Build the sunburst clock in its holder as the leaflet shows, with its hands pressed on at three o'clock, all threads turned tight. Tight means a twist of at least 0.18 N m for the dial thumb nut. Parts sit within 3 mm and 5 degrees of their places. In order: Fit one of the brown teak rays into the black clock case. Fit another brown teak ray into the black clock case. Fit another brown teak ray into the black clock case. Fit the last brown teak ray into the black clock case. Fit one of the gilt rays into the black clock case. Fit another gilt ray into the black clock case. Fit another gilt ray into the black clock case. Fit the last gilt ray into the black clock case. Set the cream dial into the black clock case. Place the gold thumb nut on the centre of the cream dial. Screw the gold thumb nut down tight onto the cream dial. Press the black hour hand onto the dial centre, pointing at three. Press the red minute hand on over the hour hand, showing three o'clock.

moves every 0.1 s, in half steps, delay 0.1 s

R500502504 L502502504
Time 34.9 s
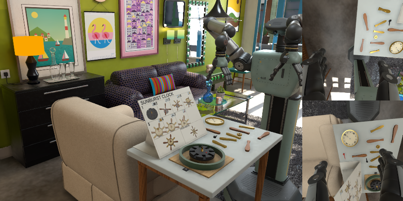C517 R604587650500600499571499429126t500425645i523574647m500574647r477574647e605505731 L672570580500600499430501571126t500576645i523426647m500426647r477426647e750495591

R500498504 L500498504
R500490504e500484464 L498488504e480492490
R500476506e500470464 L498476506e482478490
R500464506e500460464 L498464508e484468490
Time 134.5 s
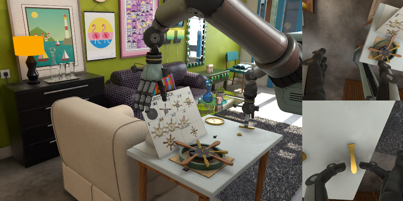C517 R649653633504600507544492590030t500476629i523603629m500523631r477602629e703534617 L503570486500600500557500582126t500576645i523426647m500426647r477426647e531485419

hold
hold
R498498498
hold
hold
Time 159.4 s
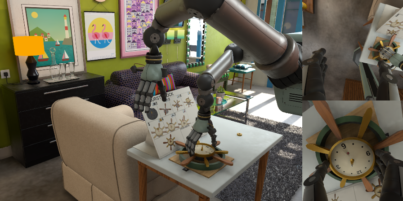C517 R560642535499600500408500462119t500431645i523563647m500567647r477563647e604537583 L502570486500600500557500582126t500576645i523426647m500426647r477426647e531485418

hold
hold
R502500502
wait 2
Rt500508502i500496501r500495501
Rt500506502i500502500m500498501r500501500
Rt500503502i500511498m500501501r500512498
Rt500498501i500528490m500505500r500529491
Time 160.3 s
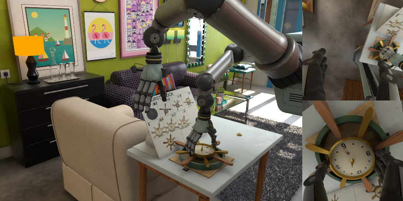C517 R560642535499600500408499461120t500431645i523564647m500568647r477564646e604537583 L502570486500600500557500582126t500576645i523426647m500426647r477426647e531485418

Rt500494500i500530488m500505499r500534485
Ri500524488m500504499r500526486
Ri500513491r500515489
Ri500509493
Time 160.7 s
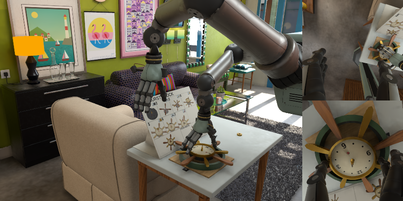C517 R560642535499600500408499462126t500426645i523595635m500573647r477597633e604537583 L502571486500600500557500582126t500576645i523426647m500426647r477426647e531485418

Rr500504497
R504496500t500501500m500498500
R504488500t500505500m500495500
R502476500t500508500m500491500
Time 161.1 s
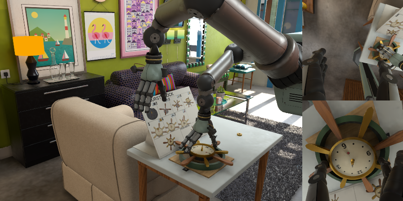C517 R560642535499600500408500462126t500426645i523602629m500572647r477603629e604537583 L502570486500600500557500582126t500576645i523426647m500426647r477426647e531485418

R504464502498498500500t500510500m500490500
R510458510498492500500t500510499m500489500
R530460530500474502500t500508499m500489500e520462536
R553466551500458502500t500507499m500489500e541454551
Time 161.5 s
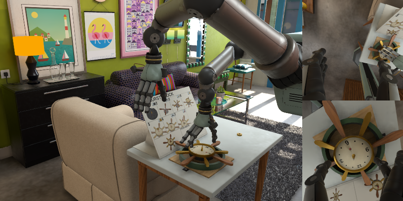C517 R561634537499600499410499457106t500437646i523602629m500560647r477603629e606533586 L502571486500600500557500582126t500576645i523426647m500426647r477426647e531485418

R565474563500452500500t500506500m500489500
R569482569498450500500t500507500m500489500
R567494571498452500500t500507500m500489496
R567502569498454500500t500508500m500489491
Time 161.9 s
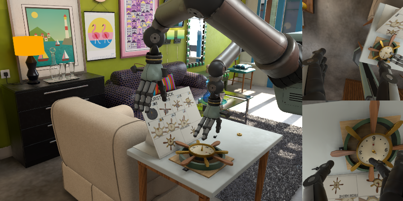C517 R575630551498600498431498427087t500443645i523602629m500547647r477603629e618525599 L503570486500600500557500582126t500576645i523426647m500426647r477426647e531485418

R569508571500456500500t500509500m500489487e573486553
R567510571500456500500t500509498m500489487e573488545
R567514571500458500500t500509495m500490491e575494541
R571520573498458500500t500509492m500496496e581500539
